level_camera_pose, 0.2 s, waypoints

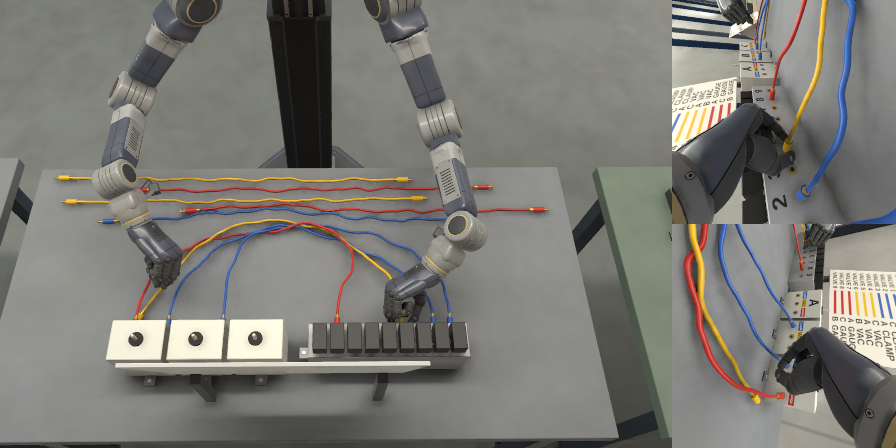R -370 1130 463, -20 75 -64, 94 -4 -34, 0, tips 16 41 122, 17 54 123, 6 44 71, -10 40 62, -21 40 56. L 141 1149 383, -2 70 -71, 100 4 1, 8, tips 15 -30 124, 16 -63 126, 6 -44 74, -10 -40 66, -22 -40 60. Base. Camera 1202, 0 88 47, 100 0 0
R407782366480575436594496466000t500500500i500500500m500500500r500500500l500500500 L535787346498570429600504501008t500500500i500500500m500500500r500500500l500500500 B500500500

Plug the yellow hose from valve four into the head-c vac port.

R409786372474576441589496455005t499492502i499507502m500500502r500500502l500500503 L535787346498570429600504501009t499501500m500501500
